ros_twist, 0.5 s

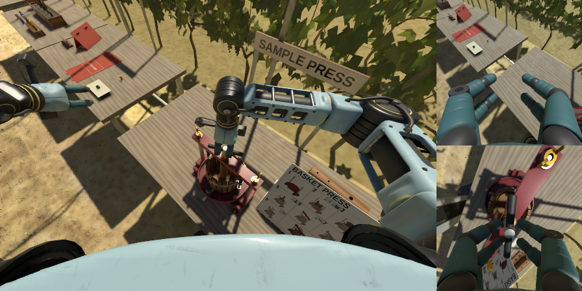R 401 -39 348, 0 0 -100, 97 -26 0, 23, tips 19 -19 131, 19 20 131, -19 20 131, -19 -20 131. L 522 400 480, 77 0 -64, 0 -100 0, 40, tips 19 28 131, 19 -28 131, -19 -28 131, -19 28 131. Base. Camera 121 -1 825, 52 -3 -86, -5 -100 0

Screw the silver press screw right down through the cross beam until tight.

right_twist: {linear: {x: 0.001, y: 0.001, z: -0.013}, angular: {x: 0.00, y: 0.00, z: 0.00}}
right_gripper: {position: 0.006}
right_thumb: {thumb_x: 0.000, thumb_y: 0.019, thumb_z: 0.000}
right_index: {index_x: 0.000, index_y: -0.005, index_z: 0.000}
right_middle: {middle_x: 0.000, middle_y: -0.014, middle_z: 0.000}
right_ring: {ring_x: 0.000, ring_y: 0.005, ring_z: 0.000}
left_twist: {linear: {x: 0.000, y: 0.000, z: 0.000}, angular: {x: 0.00, y: 0.00, z: 0.00}}
left_gripper: {position: 0.040}
left_thumb: {thumb_x: 0.000, thumb_y: 0.000, thumb_z: 0.000}
left_index: {index_x: 0.000, index_y: 0.000, index_z: 0.000}
left_middle: {middle_x: 0.000, middle_y: 0.000, middle_z: 0.000}
left_ring: {ring_x: 0.000, ring_y: 0.000, ring_z: 0.000}
cmd_vel: {linear: {x: 0.000, y: 0.000}, angular: {z: 0.000}}
